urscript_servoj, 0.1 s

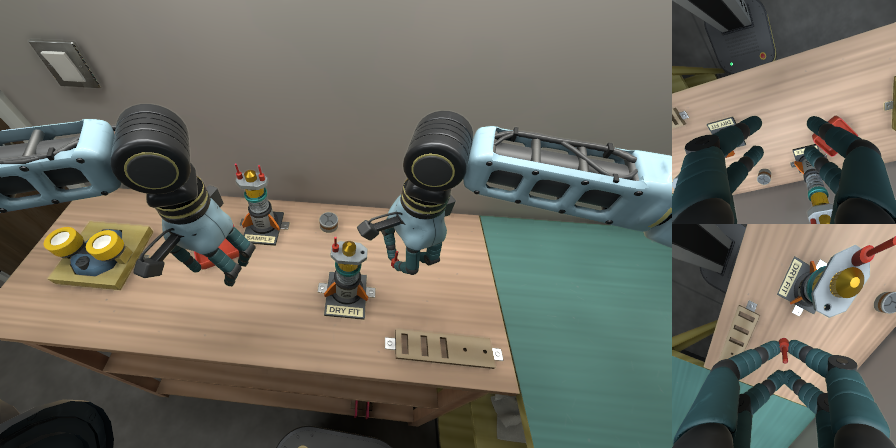R joints 89 30 -93 107 88 -88 47, 420 -60 1031, 0 -1 -100, 86 51 0, 4, tips 19 -10 130, 19 11 131, -19 5 130, -19 -5 130. L joints 102 72 -102 135 92 -87 -40, 346 231 1056, 0 0 -100, 23 97 0, 46, tips 19 31 131, 19 -31 131, -19 -31 131, -19 31 131. Torso joints 786. Base. Camera 128 13 1479, 60 9 -79, 15 -99 0
servoj([1.5499, 0.5223, -1.6156, 1.8710, 1.5278, -1.5343, 0.8130]) # right
rq_move(245) # right
set_thumb([0.019, -0.010, 0.130]) # right
set_index([0.019, 0.011, 0.131]) # right
set_middle([-0.019, 0.005, 0.130]) # right
set_ring([-0.019, -0.005, 0.130]) # right
servoj([1.7889, 1.2565, -1.7881, 2.3646, 1.6081, -1.5159, -0.7048]) # left
rq_move(151) # left
set_thumb([0.019, 0.031, 0.131]) # left
set_index([0.019, -0.031, 0.131]) # left
set_middle([-0.019, -0.031, 0.131]) # left
set_ring([-0.019, 0.031, 0.131]) # left
set_torso([0.786])
set_base([0.000, 0.000, 0.0000])

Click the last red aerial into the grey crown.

servoj([1.5860, 0.3515, -1.5875, 1.7160, 1.5697, -1.5683, 1.0627]) # right
rq_move(255) # right
set_thumb([0.019, 0.018, 0.113]) # right
set_index([0.019, -0.032, 0.098]) # right
set_middle([-0.019, -0.032, 0.098]) # right
set_ring([-0.019, 0.032, 0.098]) # right
servoj([1.7896, 1.2576, -1.7873, 2.3653, 1.6098, -1.5157, -0.7054]) # left
set_base([0.000, 0.000, 0.0003])
